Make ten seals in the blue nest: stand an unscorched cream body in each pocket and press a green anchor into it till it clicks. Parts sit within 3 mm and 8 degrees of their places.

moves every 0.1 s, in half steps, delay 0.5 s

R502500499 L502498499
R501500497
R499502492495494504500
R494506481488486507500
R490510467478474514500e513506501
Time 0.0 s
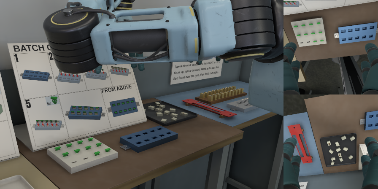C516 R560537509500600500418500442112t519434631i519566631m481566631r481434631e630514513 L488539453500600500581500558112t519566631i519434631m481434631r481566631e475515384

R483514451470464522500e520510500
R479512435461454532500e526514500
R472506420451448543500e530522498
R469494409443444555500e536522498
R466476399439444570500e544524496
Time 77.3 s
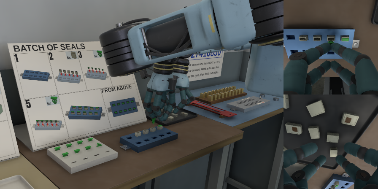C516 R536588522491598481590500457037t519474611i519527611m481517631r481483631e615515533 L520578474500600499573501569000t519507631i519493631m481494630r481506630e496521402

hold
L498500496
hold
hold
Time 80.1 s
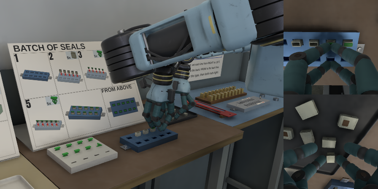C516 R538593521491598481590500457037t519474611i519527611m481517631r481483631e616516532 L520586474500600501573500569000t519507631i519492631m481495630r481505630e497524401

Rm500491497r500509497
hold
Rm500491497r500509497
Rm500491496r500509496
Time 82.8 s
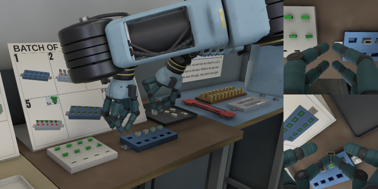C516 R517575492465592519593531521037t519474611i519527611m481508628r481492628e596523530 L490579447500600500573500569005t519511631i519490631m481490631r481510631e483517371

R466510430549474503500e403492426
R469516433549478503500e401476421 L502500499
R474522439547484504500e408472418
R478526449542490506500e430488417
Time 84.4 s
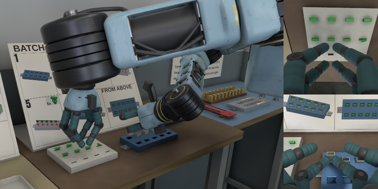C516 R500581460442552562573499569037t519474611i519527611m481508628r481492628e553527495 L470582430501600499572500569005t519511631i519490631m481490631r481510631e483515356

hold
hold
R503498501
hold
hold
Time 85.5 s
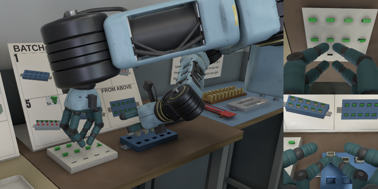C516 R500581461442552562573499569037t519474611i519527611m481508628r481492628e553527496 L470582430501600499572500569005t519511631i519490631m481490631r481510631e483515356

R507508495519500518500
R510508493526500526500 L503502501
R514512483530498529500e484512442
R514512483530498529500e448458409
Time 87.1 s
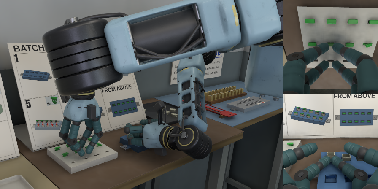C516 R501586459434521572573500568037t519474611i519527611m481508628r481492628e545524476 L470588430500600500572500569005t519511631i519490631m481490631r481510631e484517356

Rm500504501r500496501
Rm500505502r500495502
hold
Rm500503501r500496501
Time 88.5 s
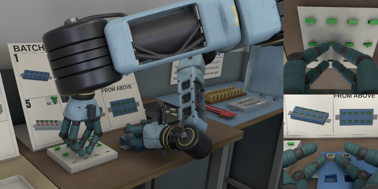C516 R502585459434522572573500568037t519474611i519527611m481516631r481484631e545523477 L470588430500600500572499569003t519510631i519490631m481490631r481509631e484517356

R536488554415558565500
R537492551417562564500 L502494499
R537496550418566563500 L502488499
R536500548420568563500 L502480499
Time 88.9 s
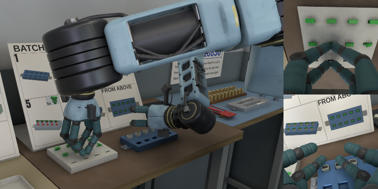C516 R506577467439536570579536550037t519474611i519527611m481516631r481484631e546515494 L470588430500600500572499569000t519507631i519493631m481494631r481506631e484517356

R534502544424572561500 L503476501
R532502545427576558500 L502476499
R532502543428578555500 L504478500
R529502542432582553500 L515476509
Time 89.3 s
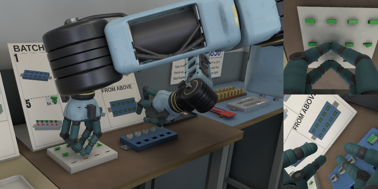C516 R511575475445548568568573503037t519474611i519527611m481516631r481484631e555518506 L470588430500600500572499569000t519507631i519493631m481494630r481506630e484517356

R527502543433586551500 L527470521
R525500544435590547500e573518523 L550468541
R524500546438592544500e570512520 L572470561
R524500551441596540500e564508518 L586476574498502501500
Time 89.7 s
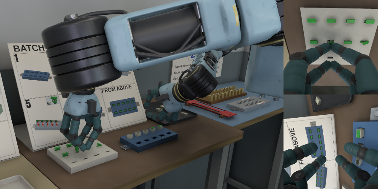C516 R517576483454563563522576439037t519474611i519527611m481516631r481484631e573526519 L470584430500600500572500569000t519507631i519493631m481494630r481506630e483516355

R522500556443600535500 L592482578
R521500563447602529500 L592486578
R519502570449604522500 L595490579
R521506578454604515500 L592494578
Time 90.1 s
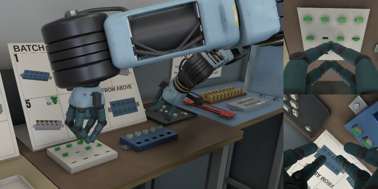C516 R521577490463574557472549418037t519474611i519527611m481516631r481484631e583530522 L473580433500600501572500569000t519507631i519493631m481494630r481506630e483515357

R521512589456604508500 L593498580
R520524596460602498500 L592502578
R517536600464596492500 L591506574
R509546581476578495500 L576512561
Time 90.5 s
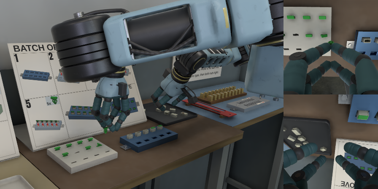C516 R526577500479587545417508445037t519474611i519527611m481516631r481484631e596531526 L490576447500600499573501569000t519507630i519493631m481494630r481506630e483517374

R500548556489556500500 L556514544
R497532529499532503500 L532510523
R498516510
hold
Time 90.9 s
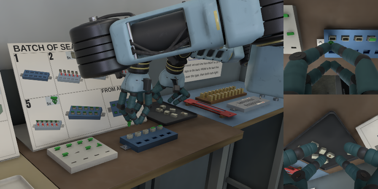C516 R529580513496595530400497496037t519474611i519527611m481516631r481484631e602530527 L504576460500600499572501569000t519507630i519493631m481494630r481506630e486518386

L501500497
hold
hold
hold
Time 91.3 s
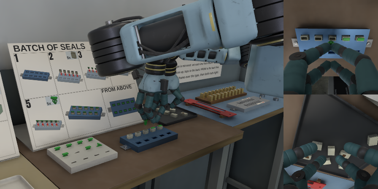C516 R530587525507598518406501534037t519474611i519527611m481516631r481484631e602532526 L514578469500600499572501569000t519507630i519493631m481494630r481506630e492520396

hold
R499496494 L498500494
L497500493
hold
hold
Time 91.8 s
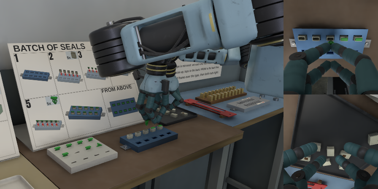C516 R530588525507598519407500535037t519474611i519527611m481516631r481484631e602532526 L515578469500600500573500569000t519507630i519493631m481494630r481506630e492520396

hold
hold
R498498496e499512492
Re500530480
Re501546467
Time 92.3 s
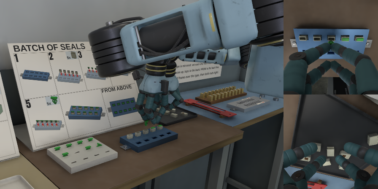C516 R530588525507598519406500535037t519474611i519527611m481516631r481484631e601532526 L514579468500600500573500569000t519507630i519493631m481494630r481506630e491520396

R501500497e502552460
Re500544465
R504500498
hold
hold
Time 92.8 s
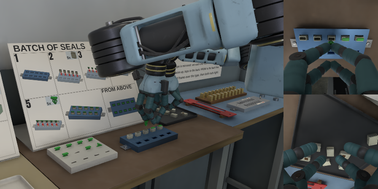C516 R529588525507598519406500535037t519474611i519527611m481516631r481484631e601536523 L514579468500600500573500569000t519507630i519493631m481494630r481506630e491520396

hold
R501508497 L502508499t500491496i500515493m500514493r500487493
R504516498 L502516499t500486493i500521488m500520488r500480488
R504522498 L502520499i500522487m500521488r500479488
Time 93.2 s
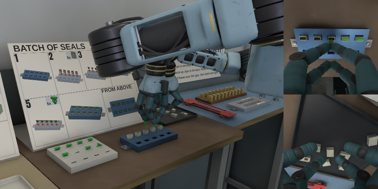C516 R529588525507598519406500535037t519474611i519527611m481516631r481484631e602541519 L514579468500600500573500569000t519507630i519493631m481494630r481506630e491520396

R502520499 L501516497i500523487
R502516499 L501512497m500521488
R501510497 L501510497
R501506497 L501510497
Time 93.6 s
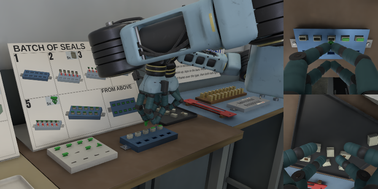C516 R530589525507598519406500535037t519474611i519527611m481516631r481484631e602542519 L514580469500600500573500569000t519507630i519493631m481494630r481505630e492520396

L501510497
hold
hold
hold
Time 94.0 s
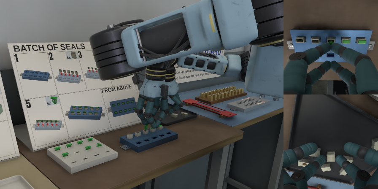C516 R530592525507598519406500535037t519474611i519527611m481516631r481484631e602542518 L514582469500600500573500569000t519507630i519493631m481495630r481505630e492521396

hold
L501506497
L501514497502502499500
L501520497
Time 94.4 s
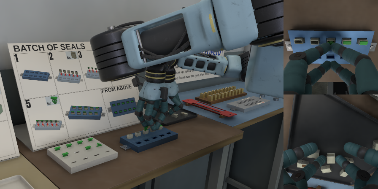C516 R530593525507598519406500535037t519474611i519527611m481516631r481484631e602542518 L514584469500600500573500569000t519507630i519493631m481495630r481505630e492522396

L501518497
L500512496
L500510496
hold
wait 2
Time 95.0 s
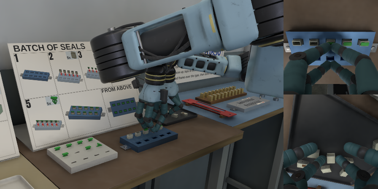C516 R530593525507598519406500535037t519474611i519527611m481516631r481484631e602542518 L514586469500600500573500568000t519507630i519493631m481495630r481505630e493523396

Rm500491497r500509497
hold
Rm500491497r500508497
Rm500492497r500508497
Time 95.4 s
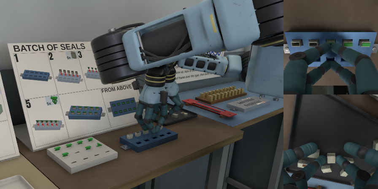C516 R530593525507598519406500535037t519474611i519527611m481516631r481484631e602542518 L514586469500600501573500568000t519507630i519493631m481495630r481505630e493523395

Rm500492497r500508497
Rm500492496r500508497
hold
hold
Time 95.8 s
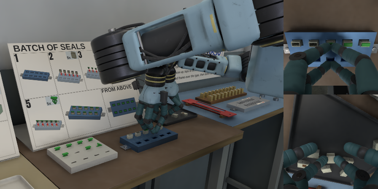C516 R530593525507598519406500535037t519474611i519527611m481512629r481488629e602542518 L514586469500600501573500568000t519507630i519493631m481495630r481505630e493523395

hold
R501488491499490498500m500495498r500504498 L501502497t500487493i500520488m500519489r500482489
R503476481500476496500 L501494497t500493497i500512494m500510495r500491495
R510472474501446493500 L501486497t500501500i500501499m500499500r500501500
R517476469502418488500r500505498 L501478497t500503500i500497500m500495501r500505501
R524482470503396486500 L497476493t500503501i500496501
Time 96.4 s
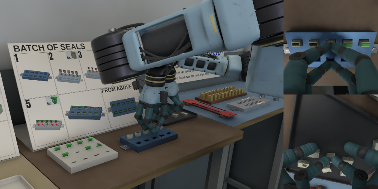C516 R530592525507598519406500535037t519474611i519527611m481508628r481492628e602542518 L514586469500600501573500568000t519507631i519493631m481495630r481505630e493523395

R525486472504388483500 L493478488
R524488475505388481500 L478482479i500498500
R522490475507388480500 L465484469
R519490479508388479500 L454486459500498500500
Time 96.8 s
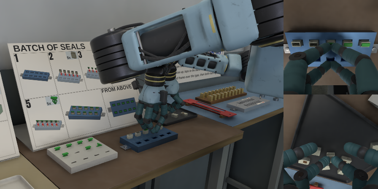C516 R530590523506598521403502523037t519474611i519527611m481508628r481492628e603541519 L514586469500600500573500568000t519508631i519493631m481494630r481506630e493523395

R517490479510388478500 L449486452
R514488481514390477500 L447488449
R512488482516390476500 L446492449
R507488482518390475500 L444494450
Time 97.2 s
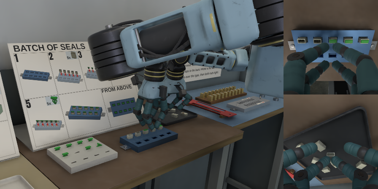C516 R535587518500597526412512454037t519474611i519527611m481508628r481492628e609535524 L512582467500600500573500568005t519511631i519489631m481490631r481510631e490521392

R504488483519392474500 L444496450
R500488480523392473500 L444496450
R497488477525394472500 L446496449
R493488473529394470500 L443498448498498501500
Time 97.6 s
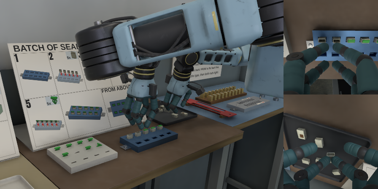C516 R537585515494595530460525412037t519474611i519527611m481508628r481492628e612529527 L504580459500600501573499569005t519511632i519489631m481490631r481510631e486519383

R491488469531396471500 L445500448
R489486464533396471500 L445502448
R486486458536400472500 L446504449
R484488452540402472500 L449508452
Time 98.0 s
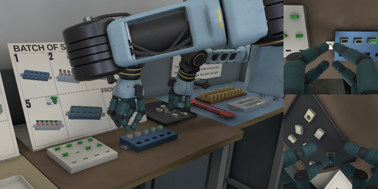C516 R537584513487593535517536408037t519474611i519527611m481508628r481492628e612527529 L495579452500600501573499569005t519511632i519489631m481490631r481510631e484518376

R483488446543406473500 L454510459
R487490438547412473500 L467512469
R488492431548418475500 L478512479
R488494427550426479500
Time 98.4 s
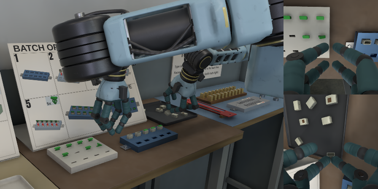C516 R536582508480589541572542444037t519474611i519527611m481508628r481492628e609525529 L485579444500600500572500569005t519511632i519489631m481490631r481510631e483516367

R492496425551432482500 L496504495
R494500424551440487500
R496502425549448492500
R498506429547460497500
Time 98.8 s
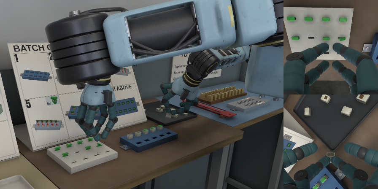C516 R532579498468581549594532509037t519474611i519527611m481508628r481492628e599528528 L477581436500600500572500569005t519511632i519489631m481490631r481510631e482516360

R499510437540468502500e478556444
R503512455531480506500e510560452
R506512473519488509500e523548468
Re513522486
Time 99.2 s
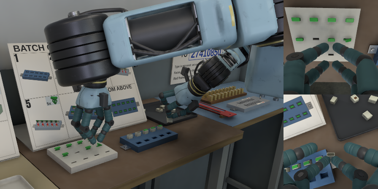C516 R530579487456571555586515549037t519474611i519527611m481508628r481492628e590531524 L476582435500600500572500569005t519511632i519489631m481490631r481510631e483516360

R505504496504498505500
hold
hold
hold
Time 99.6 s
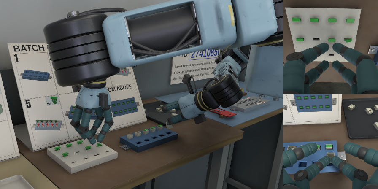C516 R529580476444555561573500568037t519474611i519527611m481508628r481492628e585541514 L475582435500600500572500569005t519511632i519489631m481490631r481510631e483515360

hold
hold
R503500501
L504500500
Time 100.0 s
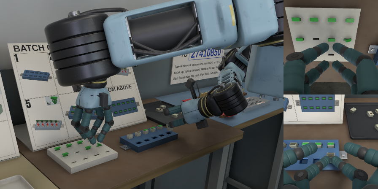C516 R530581475441552562572500569037t519474611i519527611m481508628r481492628e585542513 L476582435500600500572500569005t519511632i519489631m481490631r481510631e483516360

R503500501
hold
L503498501
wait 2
R502504499497500499500 L500512500
R500508500494498496500 L500524500
